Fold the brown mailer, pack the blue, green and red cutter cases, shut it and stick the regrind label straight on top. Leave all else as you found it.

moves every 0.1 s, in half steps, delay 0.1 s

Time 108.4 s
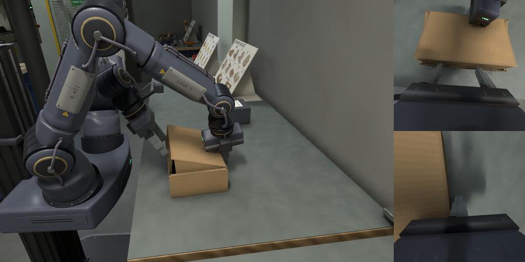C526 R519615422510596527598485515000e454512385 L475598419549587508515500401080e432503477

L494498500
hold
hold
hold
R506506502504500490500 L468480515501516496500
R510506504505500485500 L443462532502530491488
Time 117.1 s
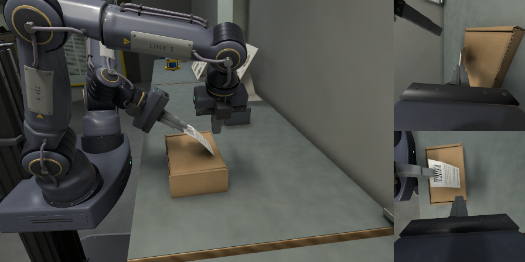C526 R511576397494591541599500515000e437506369 L491580413581557511443582492000e427503470

L499500502500498500500
L499506502
L499520502
L496528502
L489526501
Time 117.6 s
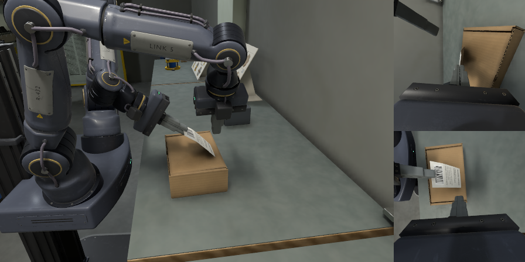C526 R511576397494591541599500515000e437506369 L491583413581558512443582492000e428504468

R496510507493500499500 L482524500
R493532518480500499500 L477530499
R489550528471500496500 L477536499
R489554531470500495500 L480540501
R488552532470500495500 L486536501
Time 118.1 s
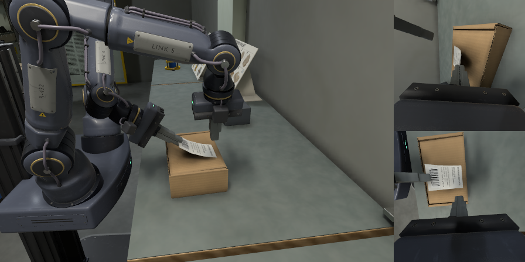C526 R509583400496596527599500515000e438505371 L487592412581557512443582492000e428506463

R487552539474500496500e510496540 L489530501
R485550553481500497500e513498543 L492522501
R482544566
R483538556
R489540531498500499500
